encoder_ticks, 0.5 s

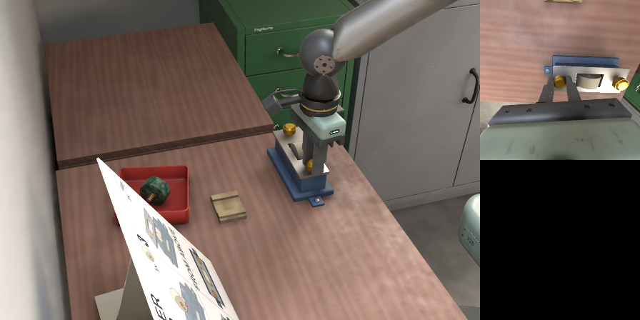R joints 24 10 4 117 -1 53 153, 430 -145 69, 0 0 -100, 14 -99 0, 23. Torso joints 362. Camera 806 679 774, -22 -76 -61, -96 28 0
2321,2167,2094,3376,2037,2648,3787,23,362

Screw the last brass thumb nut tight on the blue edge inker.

2323,2167,2097,3376,2037,2648,3771,35,362
